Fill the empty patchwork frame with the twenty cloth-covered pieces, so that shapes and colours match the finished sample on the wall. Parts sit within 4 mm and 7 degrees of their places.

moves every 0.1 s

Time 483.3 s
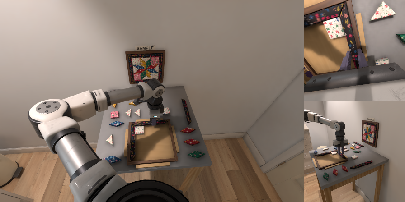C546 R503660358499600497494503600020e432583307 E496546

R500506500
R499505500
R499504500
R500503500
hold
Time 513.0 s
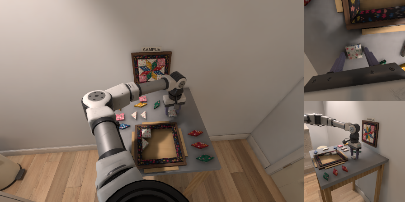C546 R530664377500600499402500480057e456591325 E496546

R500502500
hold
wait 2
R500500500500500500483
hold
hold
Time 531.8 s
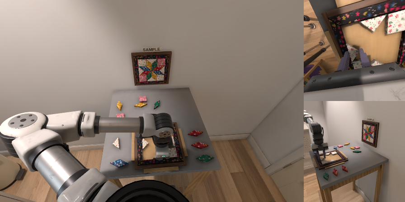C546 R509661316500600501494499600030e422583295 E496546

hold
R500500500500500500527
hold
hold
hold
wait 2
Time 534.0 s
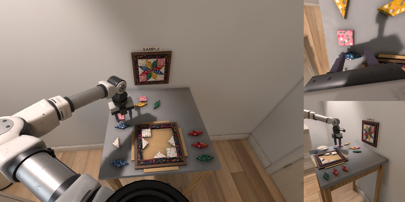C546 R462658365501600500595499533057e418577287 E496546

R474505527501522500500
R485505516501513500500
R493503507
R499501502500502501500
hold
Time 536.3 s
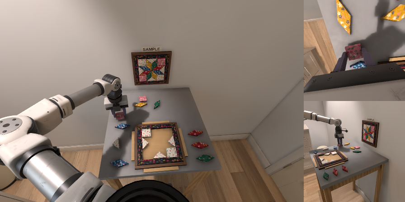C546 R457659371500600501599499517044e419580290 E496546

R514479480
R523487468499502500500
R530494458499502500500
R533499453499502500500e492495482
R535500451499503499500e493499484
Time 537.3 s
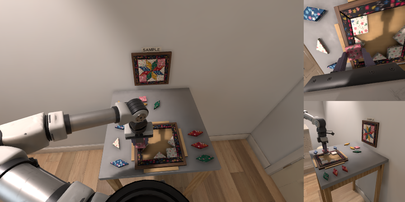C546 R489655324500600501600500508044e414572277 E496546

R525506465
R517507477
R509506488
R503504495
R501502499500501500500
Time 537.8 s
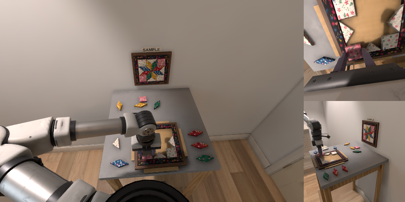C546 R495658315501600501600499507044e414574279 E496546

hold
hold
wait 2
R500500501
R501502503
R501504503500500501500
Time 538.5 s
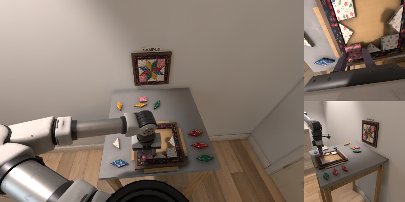C546 R495659316501600501600499506044e415574280 E496546

R500505502
R500505500
R500505499
R500504499
hold
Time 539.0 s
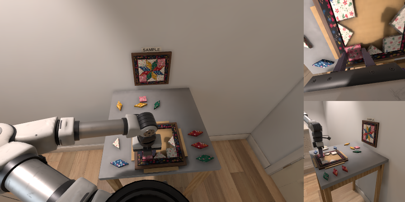C546 R495661316500600501600500506044e415576282 E496546

hold
hold
R500500500500500500510
R500500500500500500507
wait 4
R500497500
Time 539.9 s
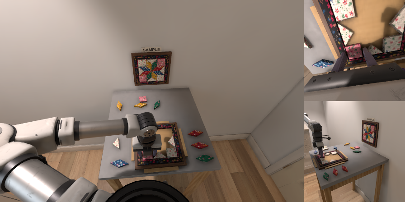C546 R495661316500600501600500506051e415576282 E496546

R499491500
R492489503500499500500e496496489
R478494508500497500500
R463499514500496500500
R450500518500494500500
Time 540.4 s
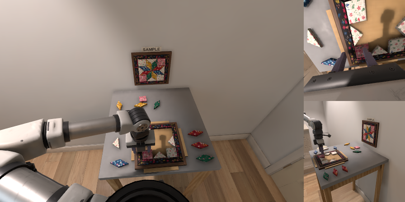C546 R486657320500600501600500510051e412573273 E496546

R444501520500493499500
R441502521500493499500
R447504519500494500500
R461505514500496501500
R477505508500497501500
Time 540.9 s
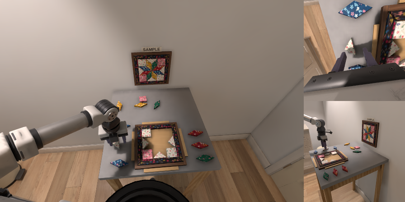C546 R459659330501600500598499521051e409571259 E496546

R491503504
R498501501
hold
hold
hold
R500506500
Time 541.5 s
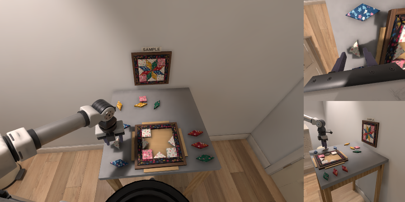C546 R456660331500600501598500522051e409572258 E496546

R500511500e499511501
R500510501e499509501
R499505501
hold
hold
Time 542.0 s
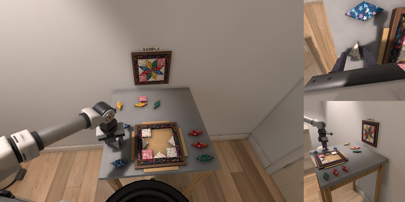C546 R456663331500600500598500522051e409574259 E496546

R500500500500501500476
hold
hold
hold
hold
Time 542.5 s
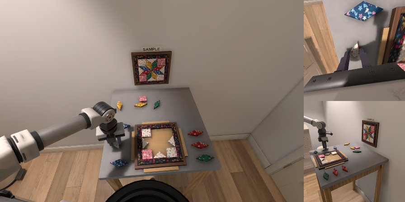C546 R456663331500600500598500521031e409574259 E496546

hold
R500498500
R501489500500500500496
R504479501500498500500
R515478504500488500500
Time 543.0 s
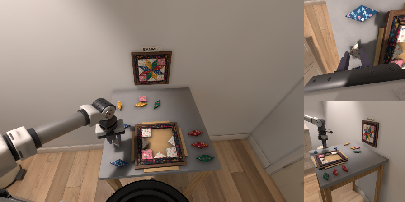C546 R457657331500600501597500525031e409572258 E496546

R529484509500476500500
R542492514500465500500
R550497517500459500500
R554500518500456500500
R555500518501455500500e519511552
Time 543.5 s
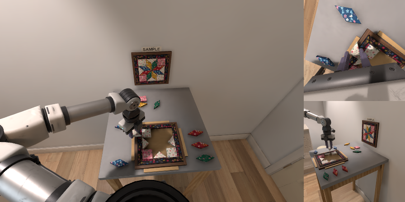C546 R482654339499600500559500581031e415571279 E496546

R555501518501455499500e524511551
R553502517501457499500e526509548
R545505515500464500500
R534507511500472500500
R519506506501483499500
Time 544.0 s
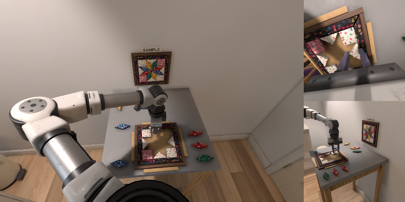C546 R506657346499600500497500600031e428577303 E496546

R508504503501493499500
R502502500500498500500
hold
R500500500
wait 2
R500501500
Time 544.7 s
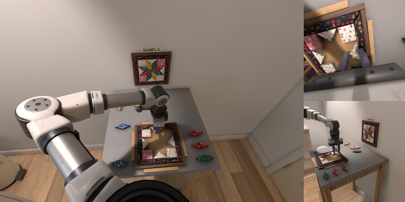C546 R507658346499600500494500600031e429578304 E496546

R501503500499500499500
R501504500
R501505500500501499500
R500506500
R499505501500500500500
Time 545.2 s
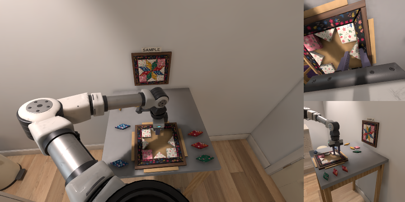C546 R507660346501600500495501600031e429579304 E496546

R499503501
R499502501
hold
R500500500
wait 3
R500500500500500500527
hold
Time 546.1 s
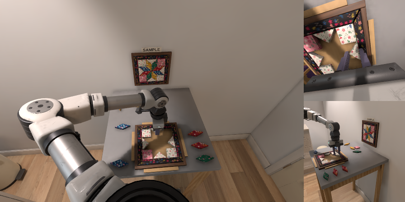C546 R507661347501600499495501600031e429580304 E496546

hold
hold
hold
hold
R500497501
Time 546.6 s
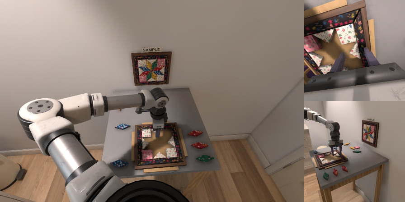C546 R507661347501600499495501600058e429580304 E496546

R500491501
R497489508
R493493521
R488498536500499500500
R484500548
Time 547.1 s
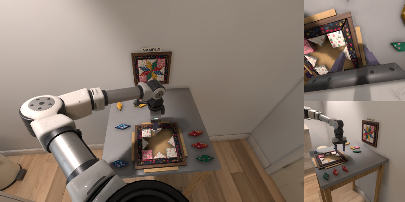C546 R503658358501600499494501600058e430578306 E496546

R482500554500499500500
R482500557501498501500
R481500557
R481500558501499500500
R481500558501499500500
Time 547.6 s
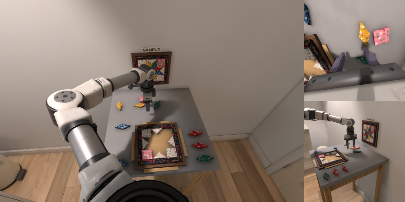C546 R494658388501600499491501600058e440581315 E496546

R481502558
R484504551501499501500
R488506537
R493505522
R497503510
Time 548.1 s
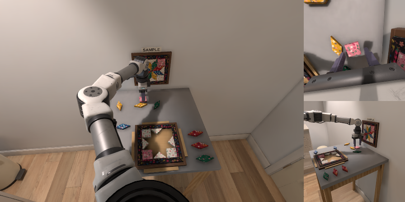C546 R488660408500600499490501600058e454586325 E496546

R499501503
R499500500501499500500
hold
R500500500
hold
hold
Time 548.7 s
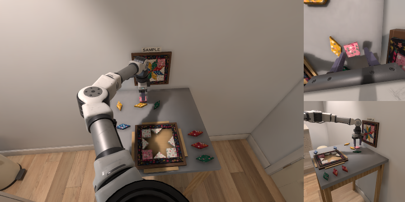C546 R487660408500600500489500599058e454586325 E496546

R500496500
R500492500
R500493499
R500498499500502500500
R500500499500511500500
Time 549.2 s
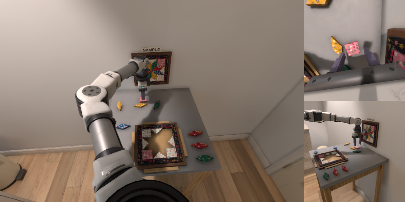C546 R487658408500600500492500600058e454585324 E496546

R500500499500522500500
R500500499500531500500
R500500499500537501500
R500500499500540501500
R500500499500541500500
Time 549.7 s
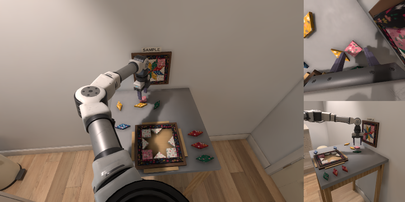C546 R487658408500600501553499585058e453585324 E496546

R500500499500541500500
R500501499500541500500
R500502499500540500500
R500503499500538500500
R500505499500531500500
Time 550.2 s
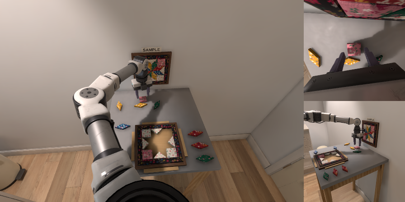C546 R487659407501600501596499528058e452586324 E496546

R500506499500521500500
R499504500500510501500
R499501500
R500500500500500500500
hold
hold
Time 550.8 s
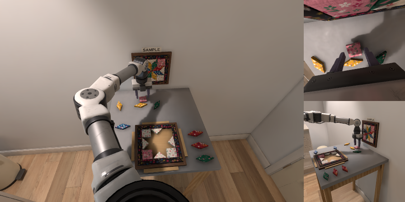C546 R487660407500600501599499515058e452587323 E496546

R500506500
R500512499499500500500
R500511499
R501506500
hold
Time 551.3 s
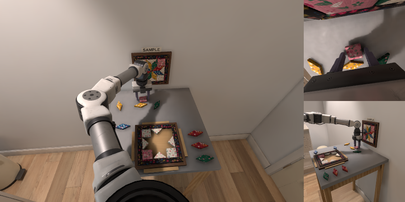C546 R487664407500600500599500515058e453589324 E496546

R500501500
hold
hold
R500500500500500500483
hold
hold
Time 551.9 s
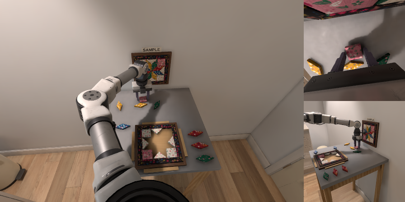C546 R487664407500600500599500515046e453589324 E496546

hold
hold
hold
R500498500500500500495
R500488499
R502478496
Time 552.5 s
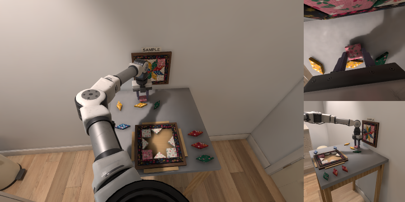C546 R487661406500600500599500515044e453588324 E496546

R509477485
R516482472500501500500
R523491459500502500500
R528497450499502500500e478496484
R530500446499502500500
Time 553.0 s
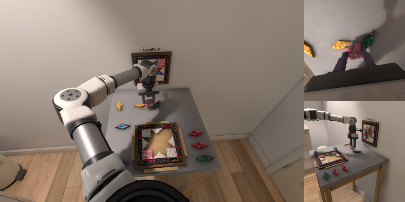C546 R498654387500600501599500512044e443582317 E496546

R531501445499502499500
R531501445499502499500
R531501446499502500500
R531502446499503500500
R530503447
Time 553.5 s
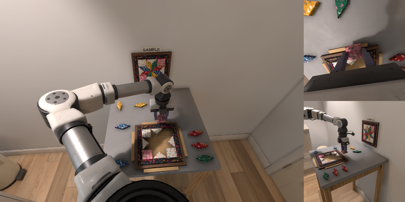C546 R514655358500600501600500508044e437579312 E496546

R526505456500502500500
R520507467
R512507480
R505505491499500499500
hold
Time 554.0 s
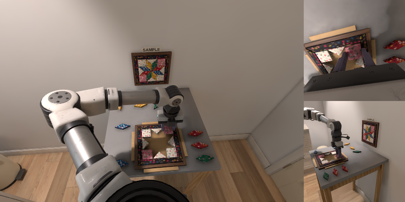C546 R521657346501600501600499507044e438580313 E496546

hold
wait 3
R500501499
R500504499
R500506499499501501500
R500506499
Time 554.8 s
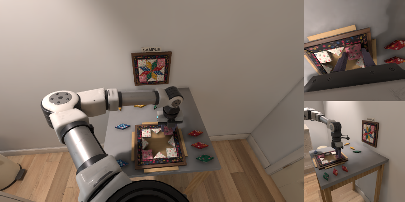C546 R521659346500600500600500506044e438581313 E496546

R500505499
R500504500
R501504501
R501503501
hold
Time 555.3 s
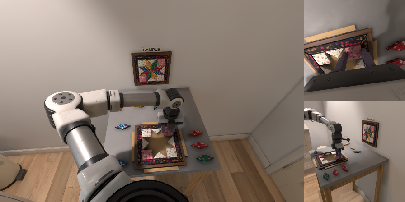C546 R521661346500600500600500506044e439582314 E496546

hold
R500500500500500500510
R500500500500500500507
hold
hold
R500499500
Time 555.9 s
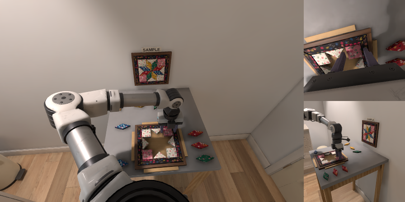C546 R521661346500600500600500506052e439582314 E496546

R500493501
R499488504
R495490515500501500500
R492496530500503500500
R489500543500505500500e507506506
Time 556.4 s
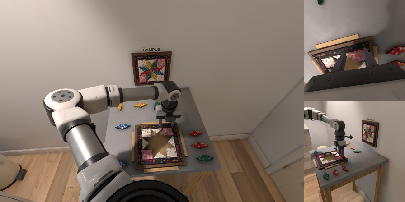C546 R519657355500600499600500503051e439580314 E496546

R487500552501505499500
R485500555501505499500
R485499556501506500500
R485501557501506500500
R486503555501505500500
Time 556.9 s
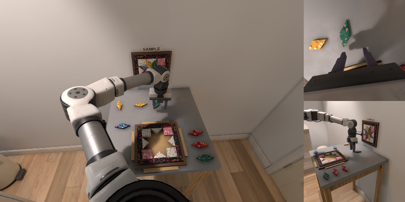C546 R511657384501600500600499493051e446582320 E496546

R489505543501504500500
R493506528501503500500
R497504514
hold
hold
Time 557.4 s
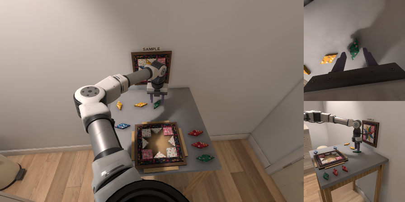C546 R509659395501600500599499489051e453585324 E496546

hold
hold
R500506500500500501500
R500512500
R500511500
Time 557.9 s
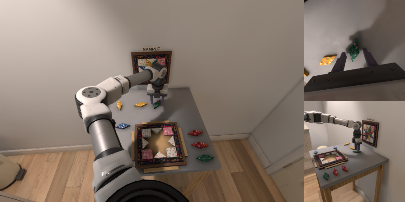C546 R509662395500600500599500489051e453586324 E496546

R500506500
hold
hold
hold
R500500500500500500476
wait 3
